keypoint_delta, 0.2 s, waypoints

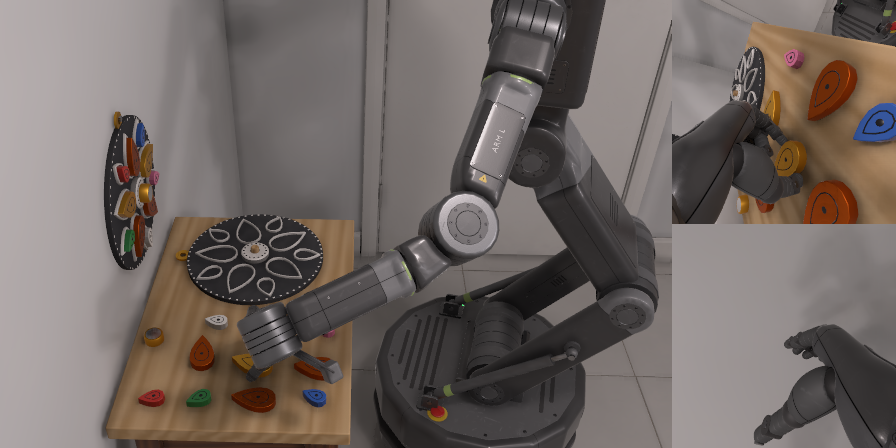R -152 373 1486, -80 19 -56, -59 -11 80, 96, tips 15 -12 123, 21 106 124, 4 106 125, -13 107 122, -28 104 102. L -122 910 824, -40 91 12, -29 0 -96, 24, tips 15 -19 124, 15 -72 126, 6 -44 74, -10 -40 66, -22 -39 59. Base. Camera 1685, 0 61 79, 100 0 0

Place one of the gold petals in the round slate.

R500500500 L500500500505500515495500483t500496500i500505500m500500500r500499500l500500500 B500500500
